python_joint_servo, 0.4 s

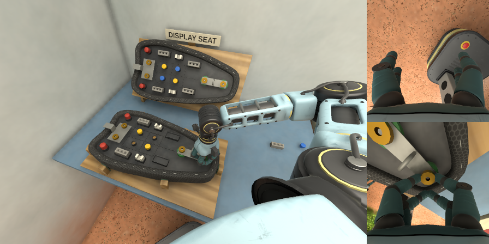R joints 71 73 -97 132 -107 78 -29, 313 -244 902, -8 0 -100, 0 -100 0, 20, tips 19 -18 130, 19 18 130, -19 5 127, -19 -5 127. L joints -21 28 -41 51 -163 18 -30, 63 318 485, 0 0 -100, 48 -88 0, 112, tips 19 66 131, 19 -66 131, -19 -66 131, -19 66 131. Torso joints 756. Base. Head -29 50. Camera 119 -38 1452, 56 -31 -77, -48 -88 0
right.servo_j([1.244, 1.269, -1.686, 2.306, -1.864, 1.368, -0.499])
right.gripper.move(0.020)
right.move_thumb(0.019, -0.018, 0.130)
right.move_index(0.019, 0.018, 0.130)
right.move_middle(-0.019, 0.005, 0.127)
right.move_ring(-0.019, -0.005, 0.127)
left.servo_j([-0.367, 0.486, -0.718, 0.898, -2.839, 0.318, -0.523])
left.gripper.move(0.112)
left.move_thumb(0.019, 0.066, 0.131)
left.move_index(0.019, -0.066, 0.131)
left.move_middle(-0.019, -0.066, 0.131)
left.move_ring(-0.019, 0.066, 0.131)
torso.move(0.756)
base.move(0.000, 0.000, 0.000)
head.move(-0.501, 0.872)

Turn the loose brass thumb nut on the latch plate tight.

right.servo_j([1.258, 1.268, -1.698, 2.308, -1.889, 1.398, -0.993])
right.gripper.move(0.030)
right.move_thumb(0.019, -0.023, 0.130)
right.move_index(0.019, 0.023, 0.130)
right.move_middle(-0.019, 0.011, 0.127)
right.move_ring(-0.019, -0.011, 0.127)
